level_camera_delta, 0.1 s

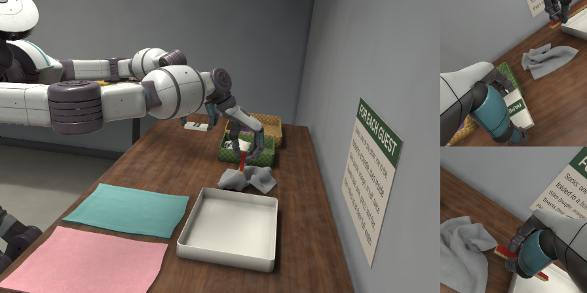R 121 460 1249, 0 100 0, 99 0 -12, 11, tips 22 41 153, 30 72 154, 5 72 155. L -49 459 1551, 0 100 0, -99 0 17, 85, tips 22 -6 153, 30 -111 154, 6 -111 154. Base. Camera 1402, 3 33 94, 100 -9 0

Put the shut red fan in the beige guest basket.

R500500501500500500489t501512497i500492497m500496498 L500500501500500500485t500487500i500507500m500506500 B501532500
